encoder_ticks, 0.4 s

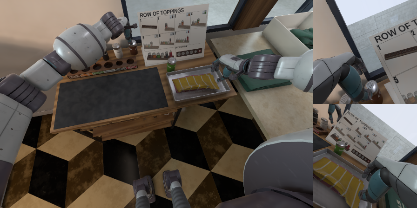R joints 4 93 -15 126 19 -36 77, 556 -447 863, 14 -1 -99, 99 1 14, 42, tips 22 27 153, 33 89 154, 9 89 154. L joints 84 24 -70 79 24 -52 66, 937 -5 893, 25 -20 -95, -97 -1 -26, 63, tips 21 -16 153, 33 -100 154, 9 -100 154. Torso joints 479. Base. Camera 177 -13 1420, 43 -10 -90, -21 -98 0
2095,3111,1877,3478,2265,1641,2924,42,22,27,153,33,89,154,9,89,154,3004,2323,1249,2945,2320,1455,2801,63,21,-16,153,33,-100,154,9,-100,154,479,0,0,2048

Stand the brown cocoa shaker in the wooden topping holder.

2095,3111,1877,3478,2264,1642,2924,42,22,27,153,33,89,154,9,89,154,2999,2320,1249,2944,2310,1456,2806,63,21,-16,153,33,-100,154,9,-100,154,479,0,0,2048
